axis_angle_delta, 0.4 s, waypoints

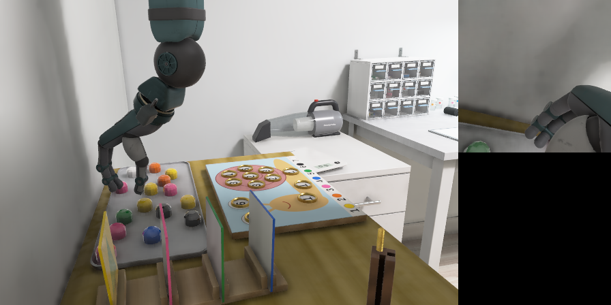R 547 -142 851, 2 0 -100, 95 -31 2, 34, tips 15 22 124, 21 71 125, 4 72 125. Camera 323 413 1085, 7 -95 -30, -100 -7 -4

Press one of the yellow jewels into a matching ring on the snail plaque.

position: -2.0 0.1 -0.4; rotation: -0.03 -0.05 -1.00 0.5; gripper: 3.4; thumb: 0.0 0.0 0.0; index: 0.0 0.0 0.0; middle: 0.0 0.0 0.0
